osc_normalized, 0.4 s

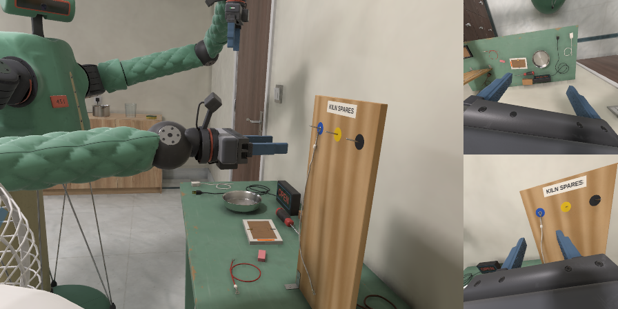R 905 -423 352, 90 44 0, 44 -90 0, 60. L 736 63 582, 0 0 -100, 0 100 0, 110. Camera 918 -1062 477, -15 96 -23, 99 16 5

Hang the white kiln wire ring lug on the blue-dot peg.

[-0.015, -0.016, -0.002, -0.001, 0.004, -0.003, -0.10, 0.006, -0.008, -0.003, 0.000, 0.000, -0.002, -1.00]
